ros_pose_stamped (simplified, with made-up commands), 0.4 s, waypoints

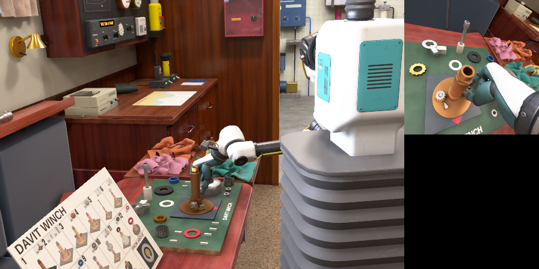R 357 -388 75, 20 16 -97, 61 -80 -1, 9, tips 15 29 124, 15 63 125, 6 44 68, -10 41 60, -21 40 55. Base. Camera 429 980 677, -6 -96 -28, -100 8 -4
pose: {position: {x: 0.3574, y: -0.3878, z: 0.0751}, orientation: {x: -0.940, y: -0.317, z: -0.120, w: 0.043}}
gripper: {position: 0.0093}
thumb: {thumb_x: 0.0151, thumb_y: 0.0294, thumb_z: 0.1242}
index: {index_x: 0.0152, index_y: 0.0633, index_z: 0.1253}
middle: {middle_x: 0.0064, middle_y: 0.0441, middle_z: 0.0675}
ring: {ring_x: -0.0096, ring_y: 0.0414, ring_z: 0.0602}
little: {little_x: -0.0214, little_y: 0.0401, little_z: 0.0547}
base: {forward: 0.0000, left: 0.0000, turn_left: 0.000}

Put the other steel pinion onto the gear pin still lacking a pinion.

pose: {position: {x: 0.3571, y: -0.3882, z: 0.0655}, orientation: {x: -0.940, y: -0.317, z: -0.119, w: 0.045}}
gripper: {position: 0.0000}
thumb: {thumb_x: 0.0159, thumb_y: 0.0343, thumb_z: 0.1232}
index: {index_x: 0.0156, index_y: 0.0592, index_z: 0.1243}
middle: {middle_x: 0.0063, middle_y: 0.0443, middle_z: 0.0672}
ring: {ring_x: -0.0096, ring_y: 0.0414, ring_z: 0.0601}
little: {little_x: -0.0211, little_y: 0.0400, little_z: 0.0549}
base: {forward: 0.0000, left: -0.0002, turn_left: 0.000}
